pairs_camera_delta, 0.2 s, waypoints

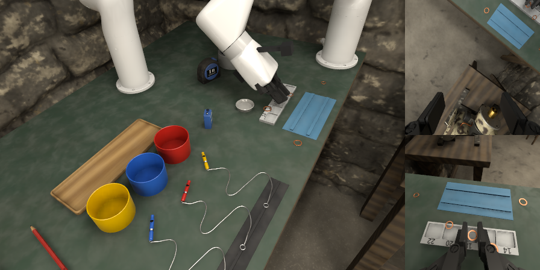R 201 -113 711, 70 68 23, -43 65 -63, 17. L 442 -141 440, -6 77 64, -5 -64 77, 89. Camera 470, -9 -72 -69

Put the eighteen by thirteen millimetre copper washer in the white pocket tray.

R: position x=+3 y=+0 z=+5 grip=-1
